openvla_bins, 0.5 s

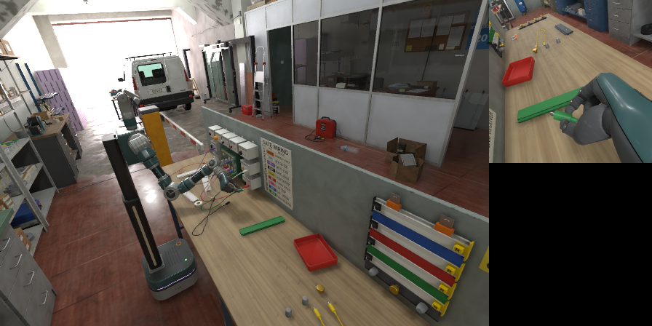R -36 155 1382, 83 55 10, -21 46 -86, 1, tips 15 36 124, 16 60 125, 7 45 62, -10 43 56, -22 42 51. Base. Camera 1763, -11 -89 -44

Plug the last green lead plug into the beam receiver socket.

103 46 146 109 51 105 0 128 128 128 128 128 128 128 128 128 128 128 128 128 128 128 128 128 128
